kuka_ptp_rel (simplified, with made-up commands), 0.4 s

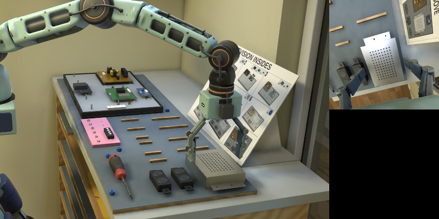R joints 25 64 -21 48 20 72 -131, 595 -370 64, 0 0 -100, 100 -1 0, 124. Torso joints 396. Base. Camera 53 -1458 644, 32 88 -35, 95 -32 4

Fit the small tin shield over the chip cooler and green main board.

PTP_REL {A1 0.01, A2 0.75, A3 0.32, A4 0.72, A5 0.02, A6 -1.49, A7 -0.10}
